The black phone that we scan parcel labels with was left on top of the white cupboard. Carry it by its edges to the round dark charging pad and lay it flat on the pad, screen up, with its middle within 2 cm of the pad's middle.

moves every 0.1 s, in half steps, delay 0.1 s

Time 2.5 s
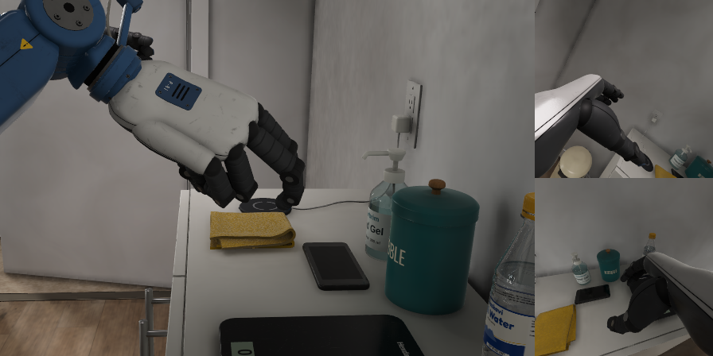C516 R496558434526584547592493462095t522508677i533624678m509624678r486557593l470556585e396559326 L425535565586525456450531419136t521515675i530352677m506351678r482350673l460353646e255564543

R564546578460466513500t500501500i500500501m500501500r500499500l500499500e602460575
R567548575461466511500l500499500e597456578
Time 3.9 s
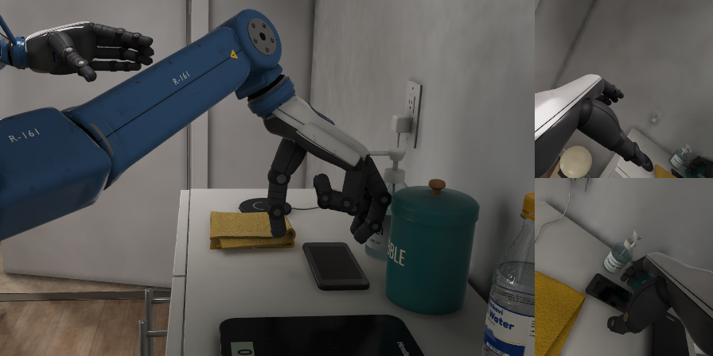C516 R521580459500600500600500509095t521508677i533625678m509625678r486557594l470555585e432542361 L425535565586525455449531419136t521515675i530352677m506351678r482350673l460353646e255563544

R518526503t500510500i500495500m500495500r500500497l500500498
R524534505t500501500i500499500m500499500r499500500l501500500
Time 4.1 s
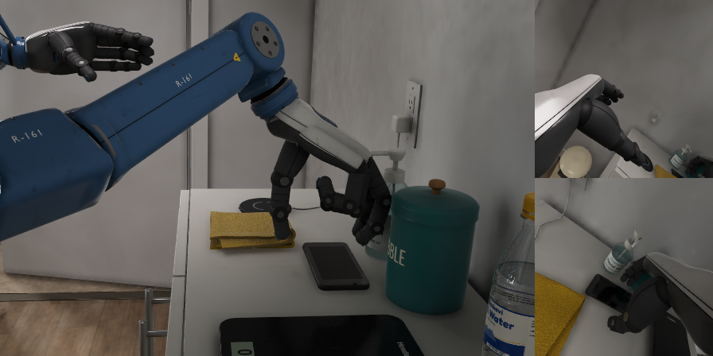C516 R523581460500600500600500509092t522510677i533623678m509623678r486557594l470555585e433543362 L425535565586524455449531419136t521515675i530352677m506351678r482350673l460353646e255563544

R525534508t500506500i500496500m500496500r500500499l500500499e505498518
R517534505t500497500i500501500m500501500r500500502l500500501
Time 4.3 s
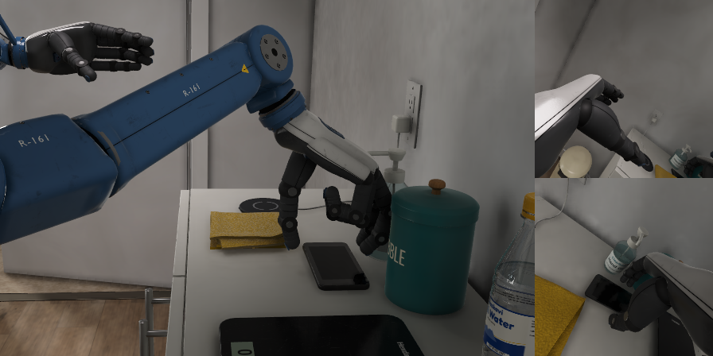C516 R525584460499600500600501509085t522515677i533621678m509621678r486557592l470555584e433543364 L425535565586525455449531419136t521515675i530352677m506351678r482350673l460353646e255564544

R508534500r500500501
R501528498
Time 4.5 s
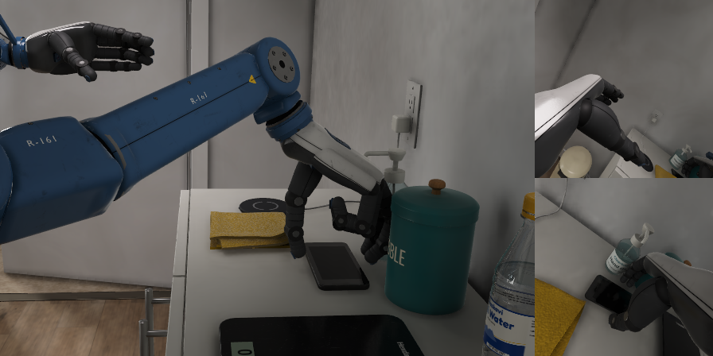C516 R527589461499600500600501509086t522514677i533621678m509621678r486557593l470555584e433543365 L425535565586525455449531419136t521515675i530352677m506351678r482350673l460353646e255563544

R499520498t500498500
R499510498
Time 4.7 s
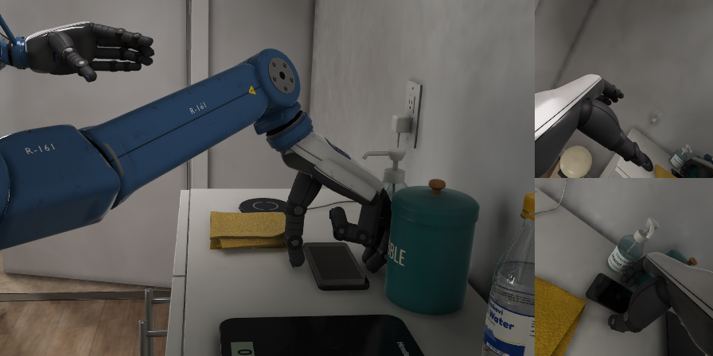C516 R528591461499600500600501509088t521512677i533622678m509622678r486557594l469555585e432544366 L425535565586525455449531419136t521515675i530352677m506351678r482350673l460353646e255563544

hold
Rm501501501
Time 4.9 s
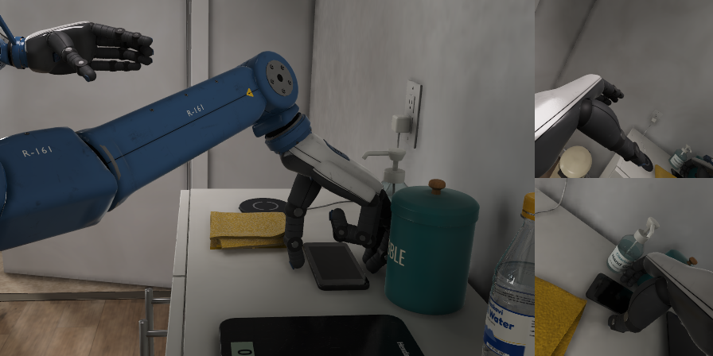C516 R528592461501600500600499509089t521512677i533622678m508621677r486557594l469555585e432544365 L425535565586524455449531419136t521515675i530352677m506351678r482350673l460353646e255563544

hold
R497504497t500502500i500498500m501498501
R498496499t500505500i500495500m500495501
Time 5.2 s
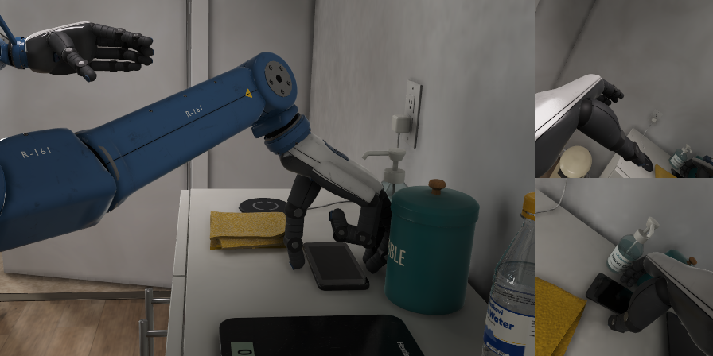C516 R528592461501600500600499509088t521511677i533622678m509621677r486557594l469555585e432545365 L425535565586524455449531419136t521515675i530352677m506351678r482350673l460353646e255563544

R500490500
R500490500t500504500i500495500m500495500
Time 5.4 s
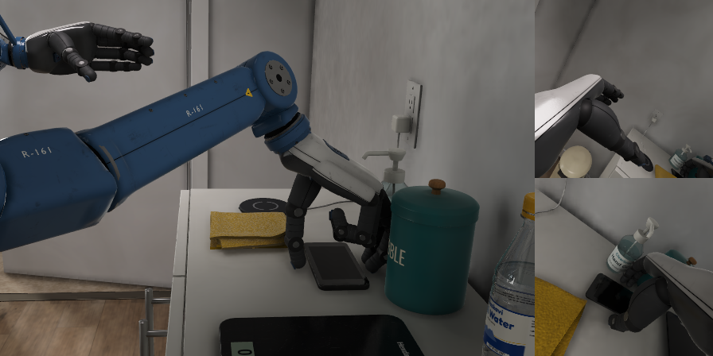C516 R528592461501600500600499509083t522514677i533618678m509618678r486557594l469555585e432545365 L425535565586525455449531419136t521515675i530352677m506351678r482350673l460353646e255563544

R501490498t500504500i500495500m500495500
R501494498500498500500t500504500i500495500m500495500
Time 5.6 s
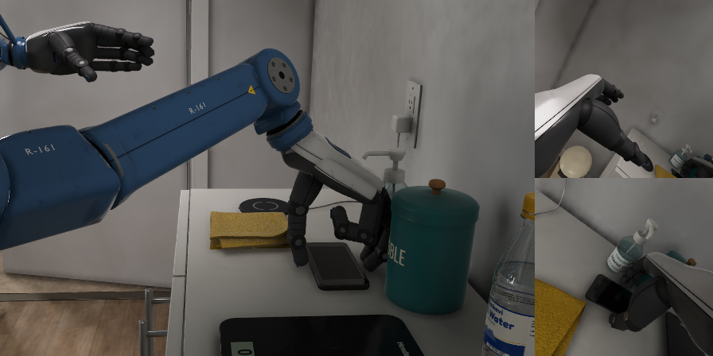C516 R528591461500600500600500509079t522516677i533616678m509616678r486557594l469555585e432544366 L425535565586525455449531419136t521515675i530352677m506351678r482350673l460353646e255563544

Rt500504500i500495500m500495500
Rt500504500i500495500m500495500
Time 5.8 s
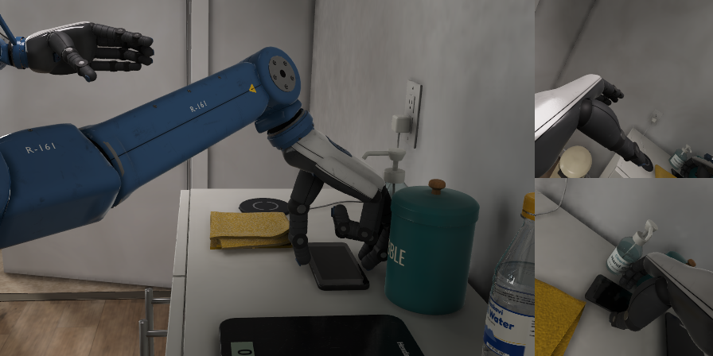C516 R528591461500600500600500510072t522519677i533612678m509612678r486557594l469555585e432544366 L425535565586525455449531419136t521515675i530352677m506351678r482350673l460353646e255563544

Rt500504500i500495500m500495500
Rt500504500i500495500m500495500
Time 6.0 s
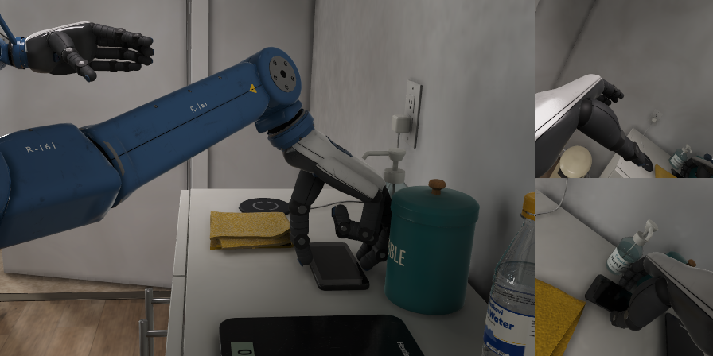C516 R528591461500600500600500510066t522521677i533609678m509609678r486557594l469555585e432544366 L425535565586525455449531419136t521515675i530352677m506351678r482350673l460353646e255563544

Rt500504500i500495500m500500499
Rt500499500i500495500m500501500
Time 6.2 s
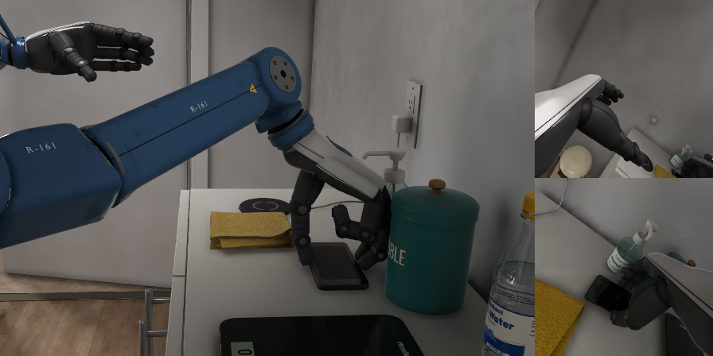C516 R528591461500600500600500510062t522523677i533606678m509607678r486557594l469555585e432544366 L425535565586524455449531419136t521515675i530352677m506351678r482350673l460353646e255563544

Rt500501500i500499500m500499500
Rt500507499i500497499m500495499r500500498l501500499
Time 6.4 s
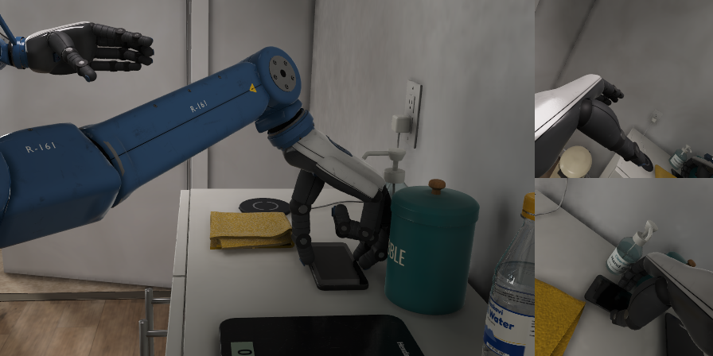C516 R528591461500600500600500510062t522523677i533604678m509608678r486557594l469555585e432544366 L425535565586524455449531419136t521515675i530352677m506351678r482350673l460353646e255563544

Rt500509499m500494499r500501497l501501497
Rt500507499r500501496
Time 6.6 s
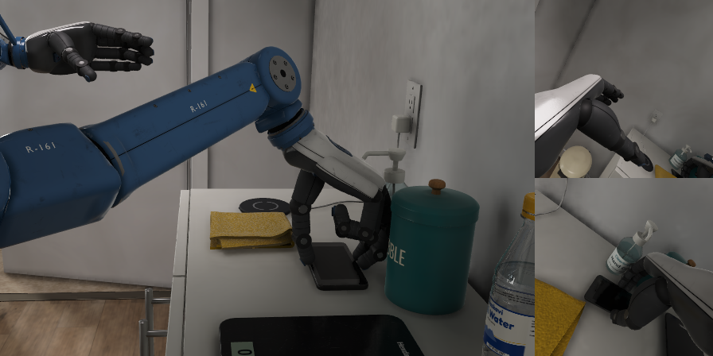C516 R528590461500600500600500510057t522526676i533603678m509605677r486557593l470555584e432544366 L425535565586525455449531419136t521515675i530352677m506351678r482350673l460353646e255563544

Rt500505500i500497500m500496500l500501497
Rt500505499r500500498
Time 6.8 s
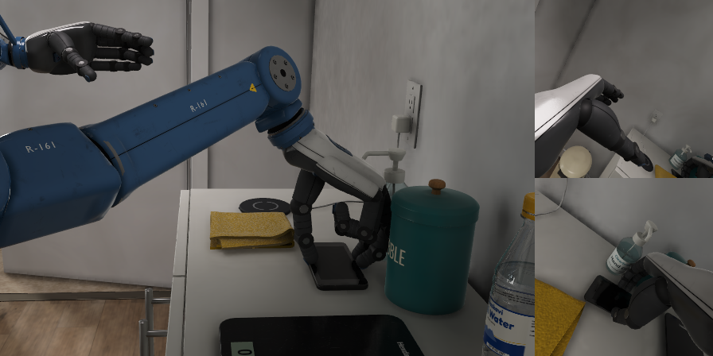C516 R528590461500600500600500510053t522529676i533602677m509603677r486558591l470556582e432544366 L425535565586524455449531419136t521515675i530352677m506351678r482350673l460353646e255563544

Rt500506499i500497500m500496499r500500498l500500498
Rt500507499m500496499r500501498
Rt500508499i500497500m500495499r500501498
Rt500509499l501500499
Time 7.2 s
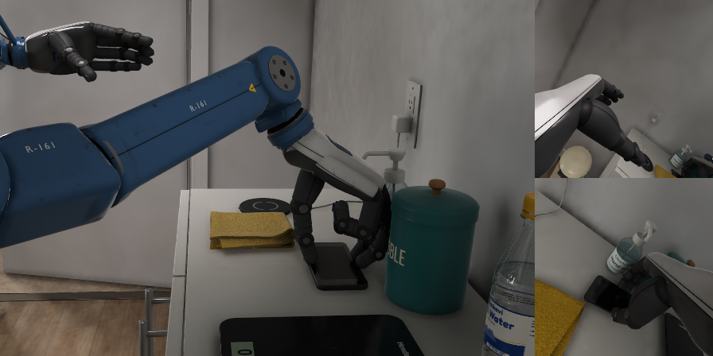C516 R529590461501600500600499510051t522529676i534600677m509603677r486558588l469557580e432544366 L425535565586524455449531419136t521515675i530352677m506351678r482350673l460353646e255563544

Rt501510499m500494499r500500498l501500499
Rt501511498i499497499l501500499
Rt501512498m500493498l500500499
Rt501513497i499496499r500501499l500501499
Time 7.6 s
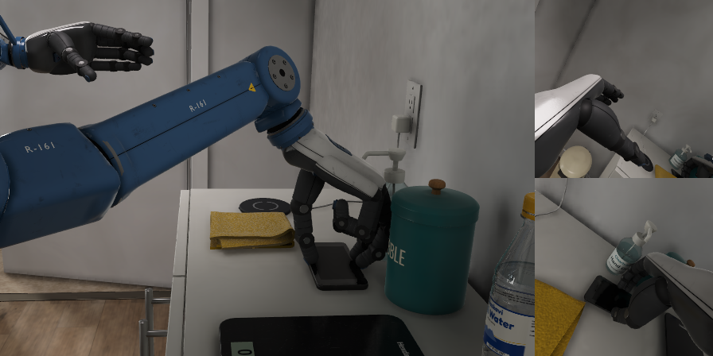C516 R529590461501600500600499510050t522529676i533599677m509603678r486558586l470557578e432544366 L425535565586524455449531419136t521515675i530352677m506351678r482350673l460353646e255563544

R497496497
R496488499t501515497i500495499m500492498r500501498l501501499
R494478498t501516497l501500499
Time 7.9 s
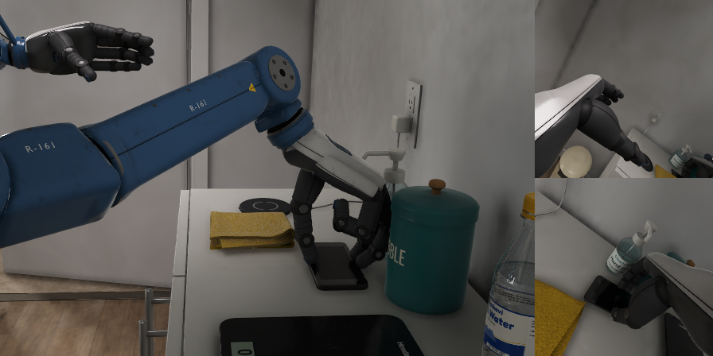C516 R528590461501600500600499510050t522529676i533599677m509603678r486559586l469557578e432544366 L425535565586525455449531419136t521515675i530352677m506351678r482350673l460353646e255563544

R490464499t501517497i499494499m499491497
R480454496
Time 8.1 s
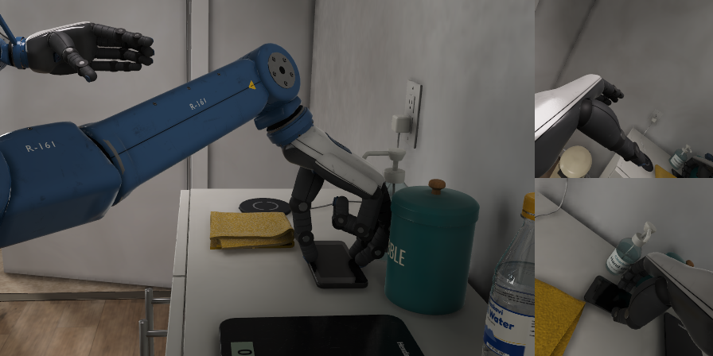C516 R528589461500600500600500510050t521530676i533599677m509603678r486559585l470558577e433543365 L425535565586525455449531419136t521515675i530352677m506351678r482350673l460353646e255563544

R478450495t502519497i499493499m499489497r499501498l500500499
R485466495t502520496
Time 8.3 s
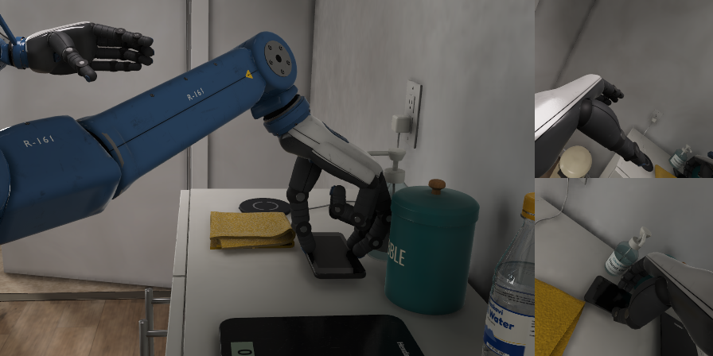C516 R526585461501600500600499510050t521530676i533599677m509603678r486559584l470558577e433543364 L425535565586524455449531419136t521515675i530352677m506351678r482350673l460353646e255563544

hold
Rt502522495i500491498m500488496r500501499l500501499
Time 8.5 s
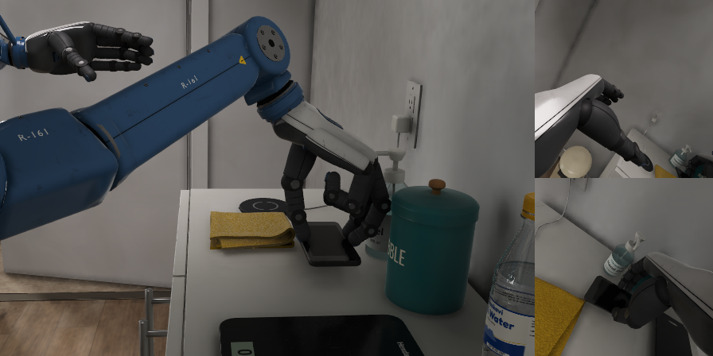C516 R525581461501600500600499510050t521530676i533599678m509603678r486559583l469558576e433542363 L425535565586524455449531420136t521515675i530352677m506351678r482350673l460353646e255563544

hold
Rt503524495m499487496r500501498l501501498
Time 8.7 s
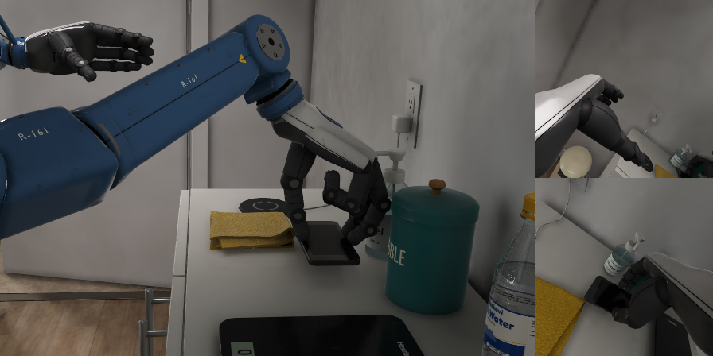C516 R525581461501600500600499510050t521530676i533599678m509604678r486560583l469558576e433542363 L425535565586524455449531419136t521515675i530352677m506351678r482350673l460353646e255563544

hold
R496492499t503526494i499490498m499486496
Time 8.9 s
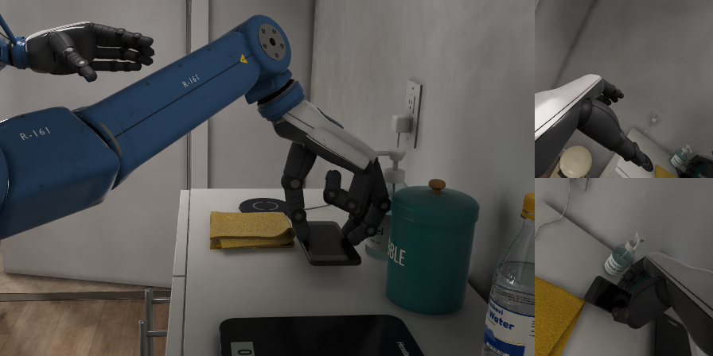C516 R525581461500600500600500510050t520530676i534599678m510604678r486560582l469559575e433542364 L425535565586525455449531419136t521515675i530352677m506351678r482350673l460353646e255563544

R497492497
R497494497t503528493i499489497m499485495r500501499l500500499
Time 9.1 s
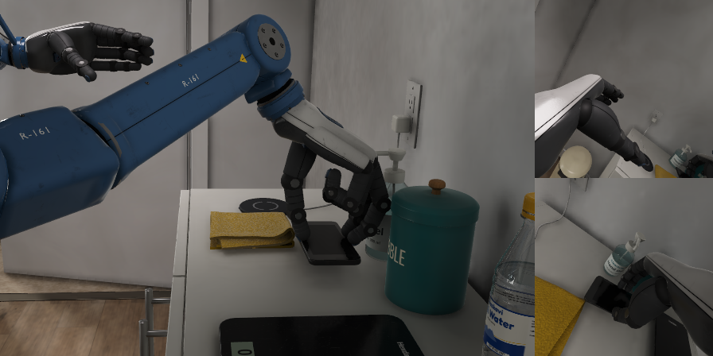C516 R525581461500600500600500510050t520530676i534599678m509604678r486560581l469559574e433542364 L425535565586524455449531419136t521515675i530352677m506351678r482350673l460353646e255563544

hold
hold
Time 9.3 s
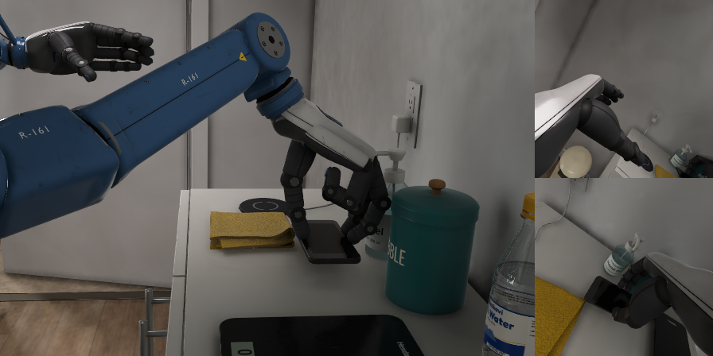C516 R524580461500600500600500510050t520530676i534599678m509604678r486561581l469559573e433542363 L425535565586525455449531419136t521515675i530352677m506351678r482350673l460353646e255563544

hold
R482490503500492500500
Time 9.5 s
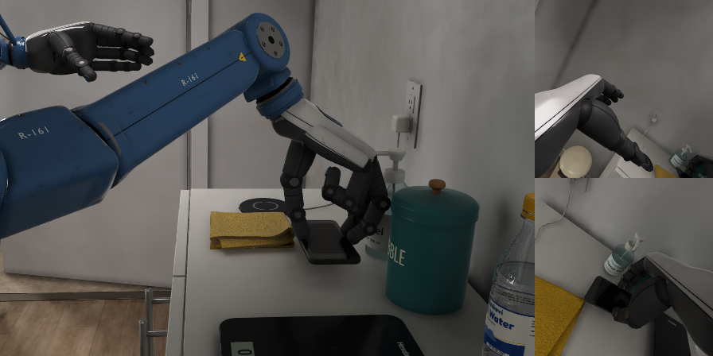C516 R524580461500600500600500510050t520530676i534599678m509604678r486561580l469559573e433542363 L425535565586525455449531419136t521515675i530352677m506351678r482350673l460353646e255563544

R465484510500484500500e499496483
R451480525502474501500e499496483
